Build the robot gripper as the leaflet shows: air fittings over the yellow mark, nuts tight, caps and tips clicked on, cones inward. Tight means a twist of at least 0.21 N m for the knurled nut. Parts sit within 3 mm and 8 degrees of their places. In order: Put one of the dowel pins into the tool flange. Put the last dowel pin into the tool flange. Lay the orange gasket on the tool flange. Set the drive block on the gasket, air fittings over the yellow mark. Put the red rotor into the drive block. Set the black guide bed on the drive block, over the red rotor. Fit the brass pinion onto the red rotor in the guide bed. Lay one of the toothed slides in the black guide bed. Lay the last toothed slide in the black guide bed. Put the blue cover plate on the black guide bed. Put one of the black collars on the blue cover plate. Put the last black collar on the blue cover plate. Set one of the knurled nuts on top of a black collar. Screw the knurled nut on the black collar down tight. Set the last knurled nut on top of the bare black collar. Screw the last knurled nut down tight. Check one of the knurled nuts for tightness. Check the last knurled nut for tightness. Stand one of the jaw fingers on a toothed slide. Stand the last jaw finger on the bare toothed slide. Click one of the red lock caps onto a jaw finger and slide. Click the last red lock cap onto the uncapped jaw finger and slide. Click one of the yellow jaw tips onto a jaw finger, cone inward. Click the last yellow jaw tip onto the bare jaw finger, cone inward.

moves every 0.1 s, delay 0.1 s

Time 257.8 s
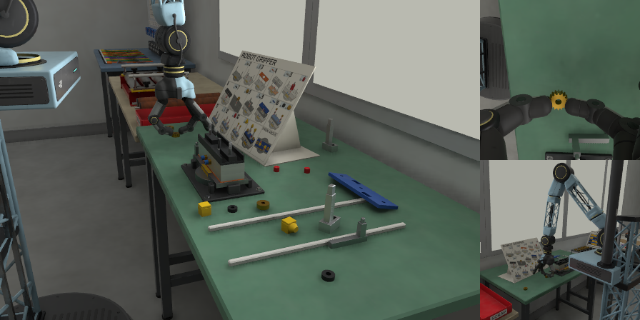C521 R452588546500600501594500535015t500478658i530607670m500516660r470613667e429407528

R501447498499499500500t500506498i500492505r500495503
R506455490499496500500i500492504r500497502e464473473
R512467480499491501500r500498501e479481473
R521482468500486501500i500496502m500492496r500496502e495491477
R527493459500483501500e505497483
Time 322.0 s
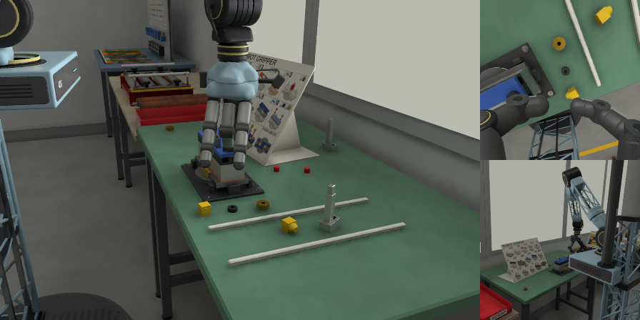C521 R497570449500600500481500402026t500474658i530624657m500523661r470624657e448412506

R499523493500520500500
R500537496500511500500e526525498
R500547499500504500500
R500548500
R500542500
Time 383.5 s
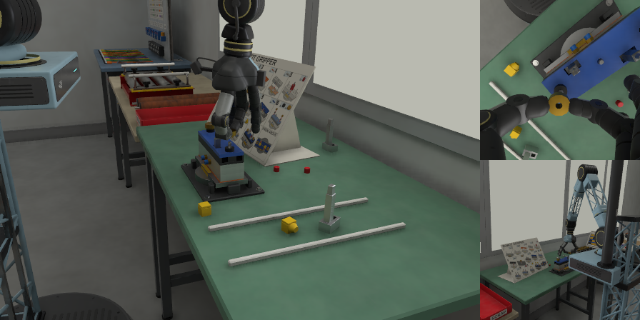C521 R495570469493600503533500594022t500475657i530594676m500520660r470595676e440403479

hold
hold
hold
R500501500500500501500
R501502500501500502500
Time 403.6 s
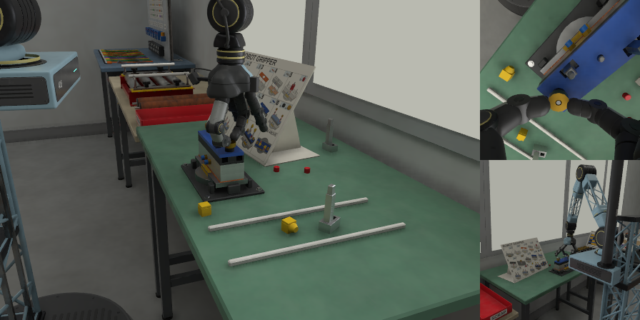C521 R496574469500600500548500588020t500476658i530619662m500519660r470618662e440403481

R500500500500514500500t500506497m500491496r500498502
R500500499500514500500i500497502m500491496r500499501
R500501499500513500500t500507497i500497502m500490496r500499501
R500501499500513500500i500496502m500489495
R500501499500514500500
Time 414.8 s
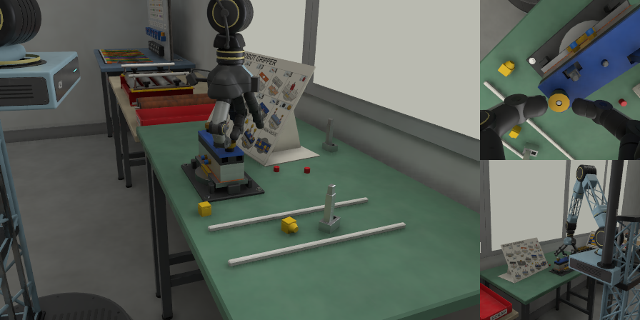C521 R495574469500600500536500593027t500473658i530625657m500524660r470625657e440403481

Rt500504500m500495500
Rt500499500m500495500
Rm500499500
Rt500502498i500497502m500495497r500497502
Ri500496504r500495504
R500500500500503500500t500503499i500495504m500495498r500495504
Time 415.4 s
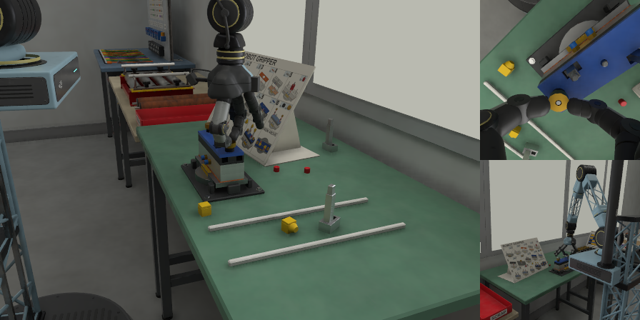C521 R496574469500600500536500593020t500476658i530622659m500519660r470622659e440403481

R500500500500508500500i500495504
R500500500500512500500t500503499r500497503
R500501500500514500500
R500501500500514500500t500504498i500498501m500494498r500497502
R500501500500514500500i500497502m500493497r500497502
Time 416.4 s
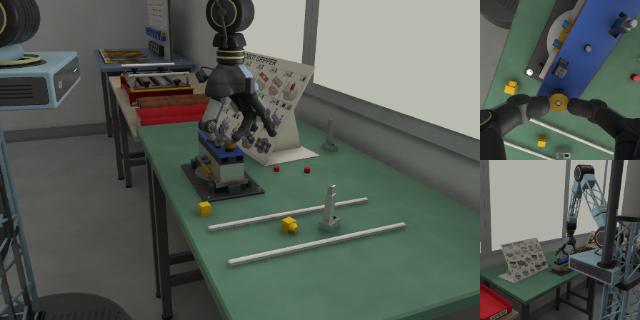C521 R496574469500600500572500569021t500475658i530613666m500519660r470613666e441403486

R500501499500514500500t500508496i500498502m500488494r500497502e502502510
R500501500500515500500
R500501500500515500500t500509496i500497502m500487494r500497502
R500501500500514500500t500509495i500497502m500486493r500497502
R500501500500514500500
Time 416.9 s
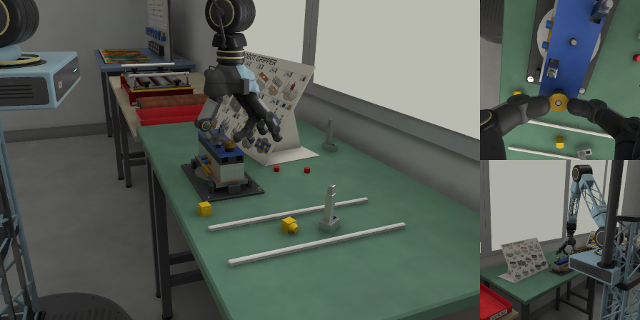C521 R496574469500600500586500550020t500476658i530610668m500519660r470610668e441404489

R500501500500514500500t500510495i500497502m500485493r500497502
R500501500500514500500
R500501500500513500500t500511495i500497502m500484492r500497502
R500501500500514500500
R500501500500512500500t500512494i500497502m500483491r500497502
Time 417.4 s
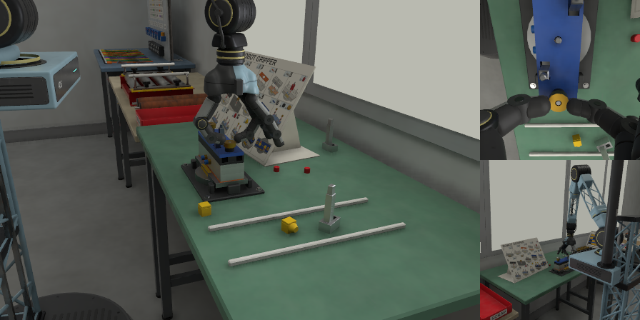C521 R496574469500600500597500526020t500476658i530606671m500519660r470606671e442405493

R500500500500497500500i500497501m500482490r500497502
hold
Rt500513492i500497501m500480489r500497501
hold
Rt500514492i500498502m500479488r500497501
Rt500510494i500499501m500485492r500499501
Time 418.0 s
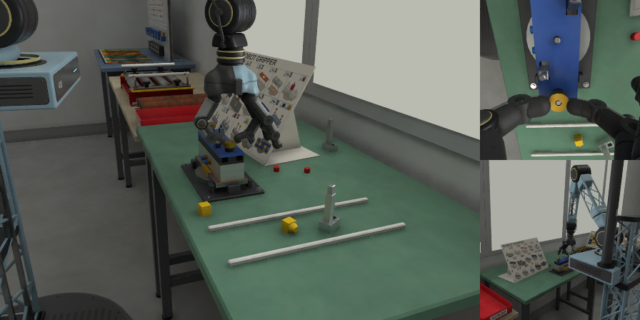C521 R496574469500600500596500528019t500476658i530602673m500519660r470601673e441404492

R500501500t500503499i500500499m500495498r500501500
Rt500499500i500501499m500501500
hold
Rt500498500
Rt500498500m500502500
R500499500t500495500m500504500
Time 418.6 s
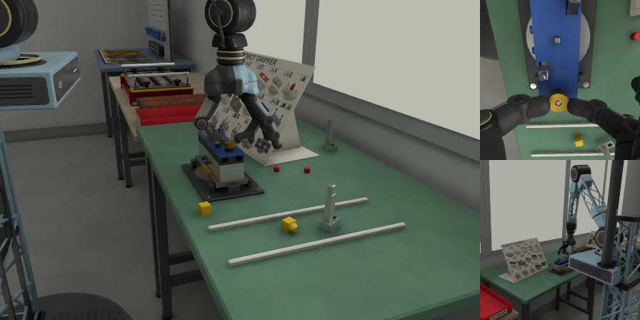C521 R496574469500600500596500528021t500475658i530602672m500519660r470602673e442405492

R500497500i500508495m500507500r500509495
R501493500t500498500i500514492m500505500r500515490
R503486497500501500500i500517489r500516489
R508481493500503500500i500512491r500513490
R518484485500507500500t500501500i500507494r500509493
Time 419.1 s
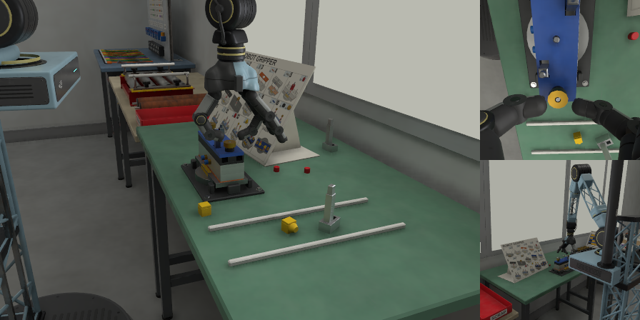C521 R496571469501600500596500528031t500471658i530616664m500525660r470615665e439403492

R529490477500511500500i500505496
R536496471500514501500i500503497r500503497
R538499468500515501500
R539500468500516500500i500501499
R538501468500518499500e526520497
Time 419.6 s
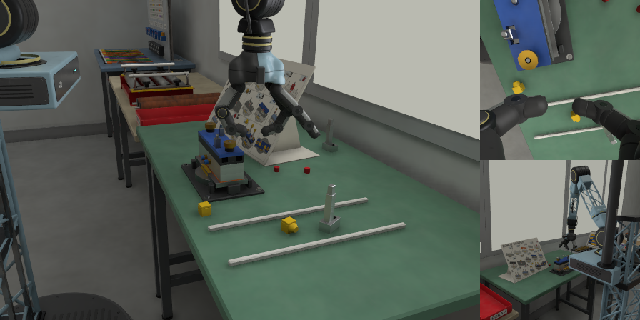C521 R511566457499600500600501508030t500472658i530624658m500526660r470624657e445407491

R535501471500522499500
R532502474500525499500
R531505474499526499500
R532509473499525500500
R534515472500523500500
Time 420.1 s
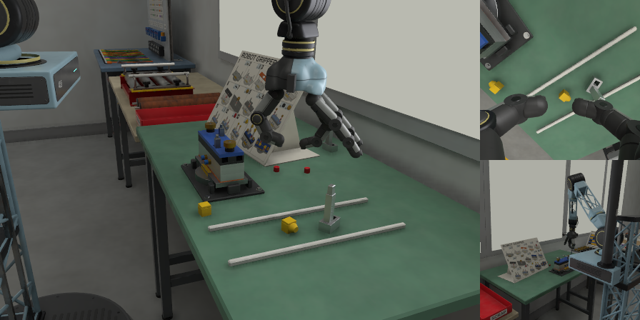C521 R529567442500600500595500468030t500472658i530625657m500526660r470624657e459419489

R534519473500520499500
R529520475500517499500
R522517481499513499500
R513512489499507499500
R506506496
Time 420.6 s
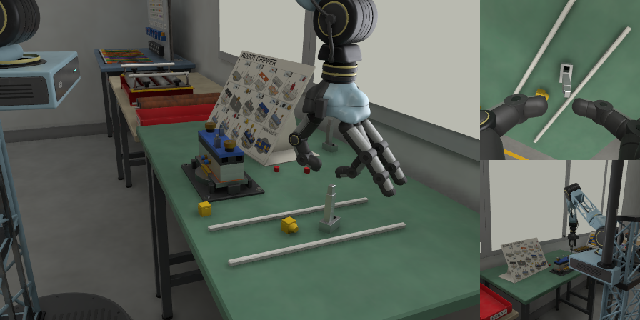C521 R545577428499600500577501436030t500472658i530625657m500526660r470624657e474437485

R501502499500500499500
R500500500500500499500
hold
hold
R500504501
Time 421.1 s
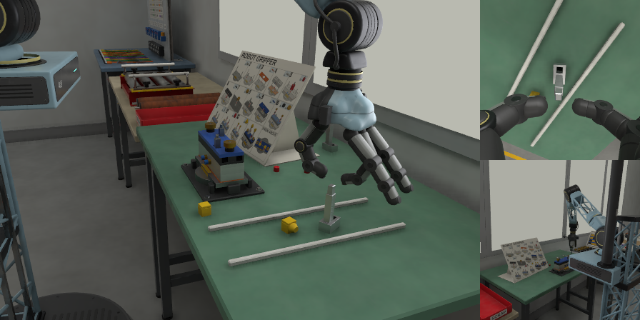C521 R546578427500600500577500436030t500472658i530625657m500526660r470624657e474437484

R500509501
R500519500e507511499
R500526499e510516498
R499528499e510517497
R500524500e508513496
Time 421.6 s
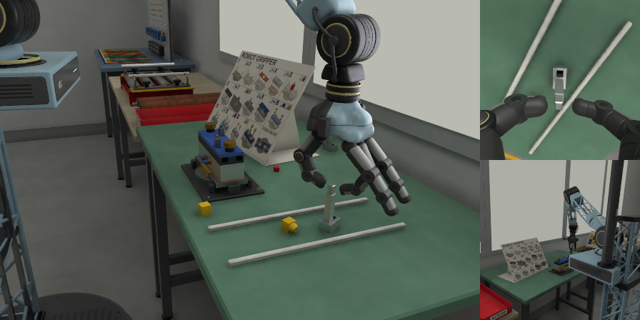C521 R546586427500600500577500436030t500472658i530625657m500526660r470624657e478443484

R499516500e505509497
R500508500e502504498
Re501501499
hold
hold
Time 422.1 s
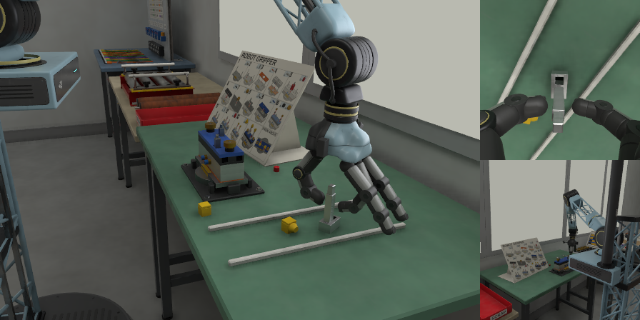C521 R546592427500600500577500436030t500472658i530625657m500526660r470624657e479445483

hold
Rt500502500m500498500
Rt500505500m500495500
hold
Rt500504500m500495500
Rt500503500m500495500
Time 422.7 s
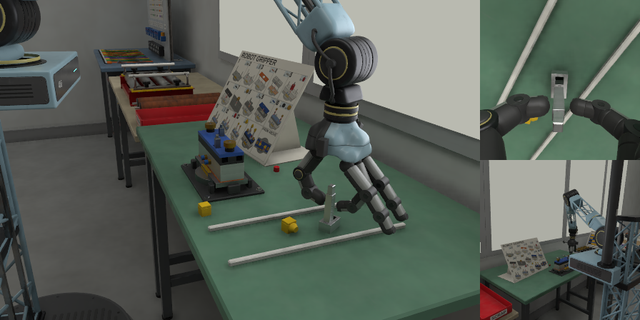C521 R546592427500600500577500436022t500476658i530625657m500521660r470624657e479446483

Rt500503500m500495500
Rt500503500m500495500
Rt500504500m500495500
Rt500504500m500495500
Rt500500499m500499499
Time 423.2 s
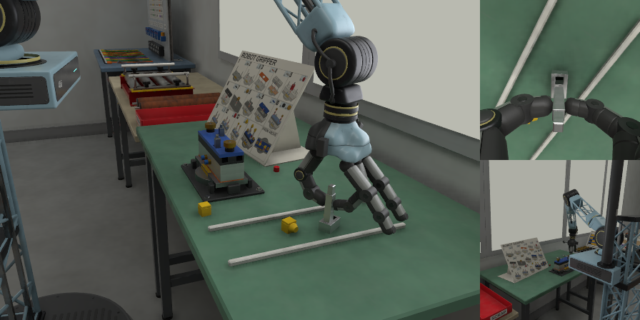C521 R546592427500600500577500436011t500480659i530625657m500514661r470624657e479445483

Rt500502498i500497502m500495497r500498502
Rt500505496i500493506m500490494r500495504
Rt500508496i500493506m500487493r500493506
R500498500t500507496i500492506r500492506
R500495500t500508496i500492506m500488494r500492506
R500485500i500492506r500492506
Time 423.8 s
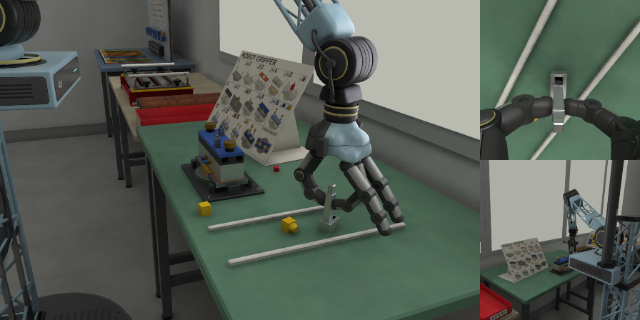C521 R546592427500600500577500436009t500481657i530615664m500513659r470616663e479445483

R499474500i500492505r500492505
R500460500i500492505r500492505
R500451500i500492505r500492505e483475507
R500445500i500492505r500492504e481474508
R500445501i500493504m500487493r500492504e481474507
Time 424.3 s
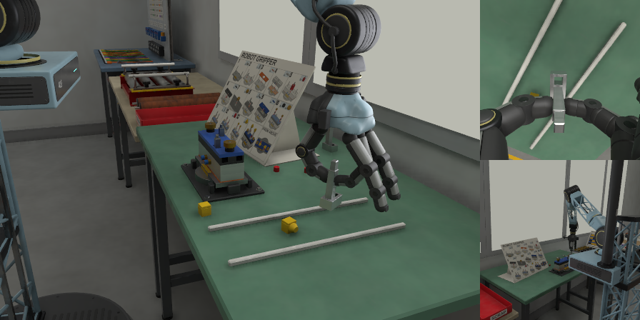C521 R546574427500600500577499436009t500481657i530603672m500513659r470604671e472434486

R498448502500497500500i500496502r500493504e481475505
R495455505501493501500e481476504
R488469510500484501500i500498500r500496502e480478503
R483483516500476501500
R478494521500470501500i500497501
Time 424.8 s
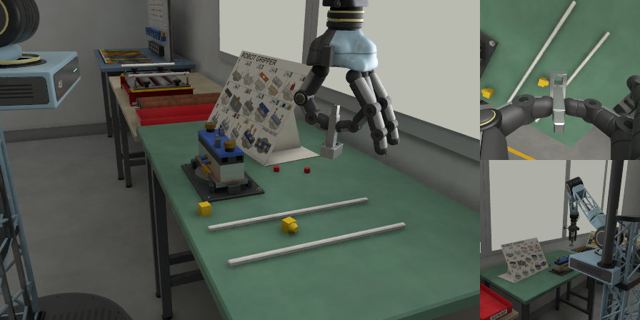C521 R542552430500600500586500449008t500481657i530597675m500513659r470595676e461421488

R476497523500467500500
R475499523501466500500
R475499523501466501500
R475500523500466501500
R475500523500466501500
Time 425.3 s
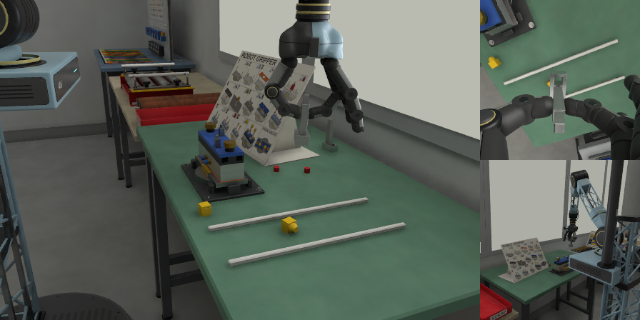C521 R530551442500600501600500507008t500481657i530595676m500513659r470594676e448409486

R475499523500466500500
R475499523500466500500e480484499
R475500524501466500500e480486499
R475500524501466501500e480487497
R475500522500466501500
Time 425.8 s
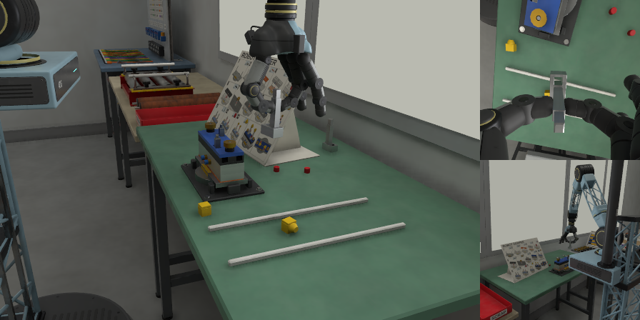C521 R517551455500600500576499565008t500481657i530595676m500513659r470594676e437401485

R475499522500466500500
R475499523500466500500
R475499523500466501500
R476499523500466501500
R476500523501466500500
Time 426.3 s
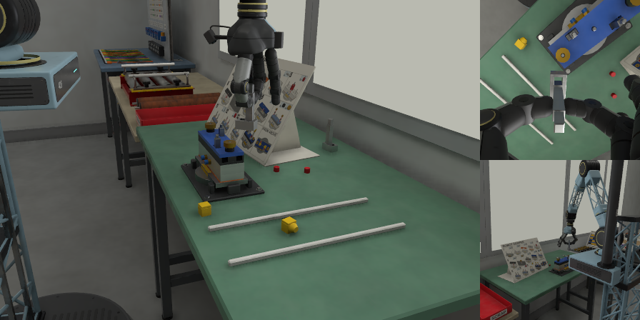C521 R504551467500600500523500597008t500481657i530595676m500513659r470594676e427395483

R475501523501467500500
R476502521500469500500
R482507517500475500500
R487512512501482501500
R494512506501491501500
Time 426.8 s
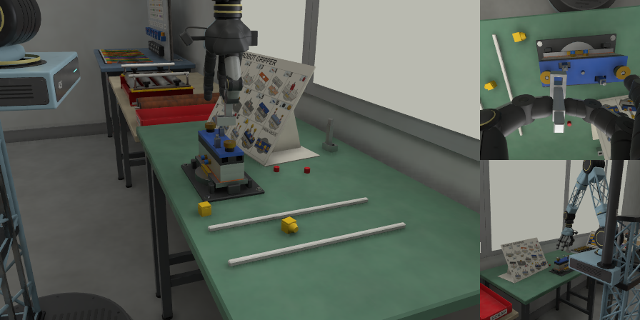C521 R493553477500600500470500595008t500481657i530595676m500513659r470594676e422393481

R498508502500497500500
R499503501
hold
hold
hold
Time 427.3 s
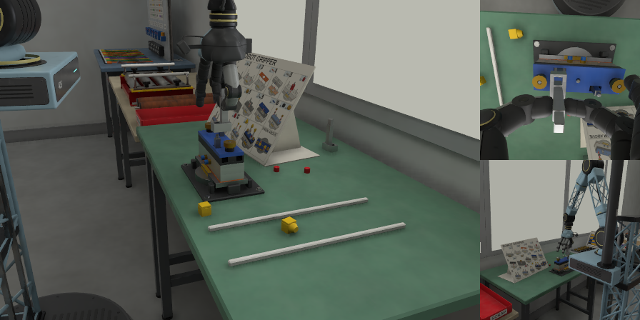C521 R492556478500600500465500594008t500481657i530595676m500513659r470594676e423393481

hold
R501501501501500501500
R501504501502500501500
R501505500502500501500
R500505499502500501500
R500504500502500501500
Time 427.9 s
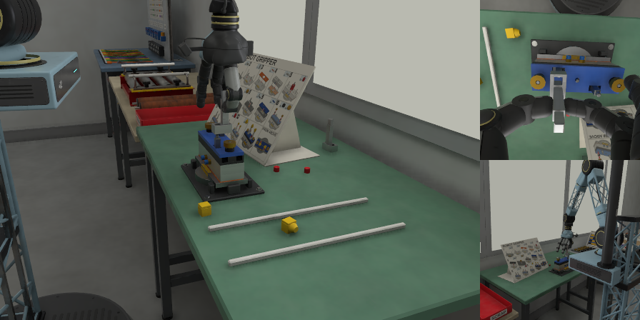C521 R492558478499600502465498594008t500481657i530595676m500513659r470594676e425394480

R501505501502500501500
R501505501
R500505500
R499505500
R499505500
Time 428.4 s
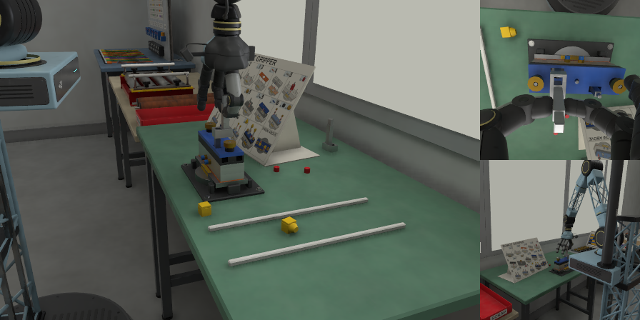C521 R492560479498600504465495594008t500481657i530595676m500513659r470594676e428396479

R500505500
R500505500
R500505500
R500505500
R500505500
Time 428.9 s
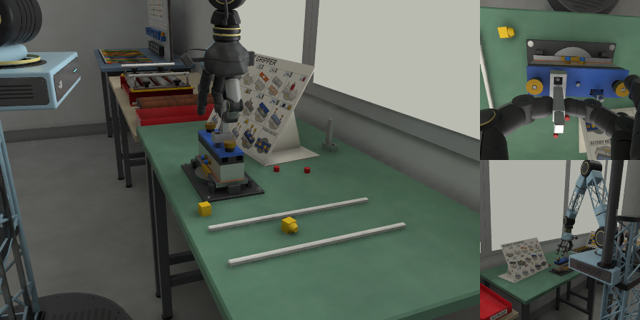C521 R492563479498600504465495594008t500481657i530595676m500513659r470594676e430397479

R500505500
R500506500
R500505500
R500503500
R500500500
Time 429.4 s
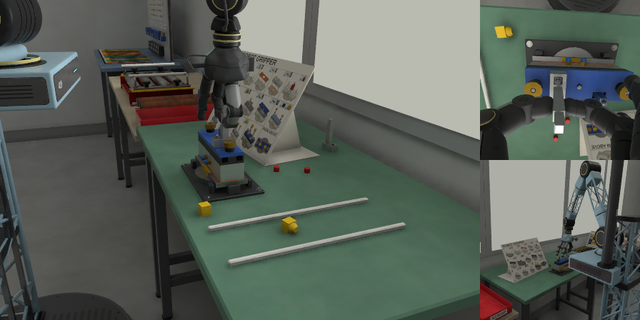C521 R492566479498600504465495594008t500481657i530595676m500513659r470594676e432398478

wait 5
Rt500506498m500488494
R500501499t500502499m500495497
Rt500499500m500499500
R500500500m500501500
R500498500t500499500
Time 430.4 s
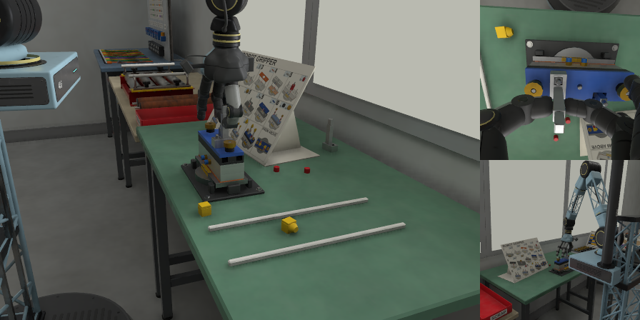C521 R492566479498600504465495594011t500480657i530595676m500514660r470594676e432398478

R500495500t500499500m500501500
R500488500t500498500m500502500
R500481500t500494500i500507497m500507500r500507497
R500476500t500490501i500517491m500511500r500516491
R501474500500501501500t500493500i500517490m500509500r500517491
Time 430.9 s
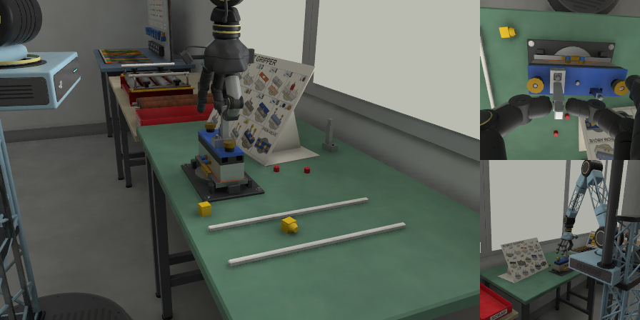C521 R492559479498600504465495594023t500475657i530602673m500521660r470601673e426395479

R507478501500506501500t500497500i500516489m500505500r500516490
R514484503499512501500i500514489r500514490
R525493506499521501500t500501501i500511492r500511491
R533501508499528501500i500507495r500508494
R538505509500533500500i500503497
